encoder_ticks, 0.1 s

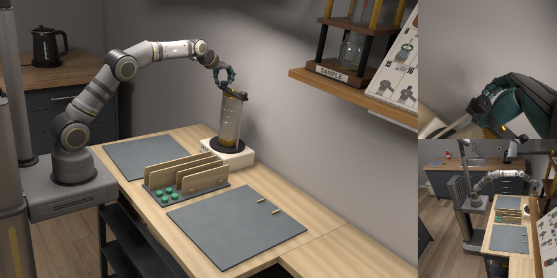R joints -2 35 6 57 -15 38 17, 696 56 1170, 26 2 -97, 96 -7 26, 37, tips 12 14 104, 20 63 106, 6 63 105. Torso joints 579. Base. Camera -255 -1155 1663, 54 72 -44, 82 -56 8
2024,2442,2116,2694,1880,2477,2242,37,12,14,104,20,63,106,6,63,105,579,0,0,2048

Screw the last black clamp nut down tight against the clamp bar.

2214,2541,2392,2566,2028,2573,1682,37,13,15,104,20,64,105,6,64,105,579,0,0,2048
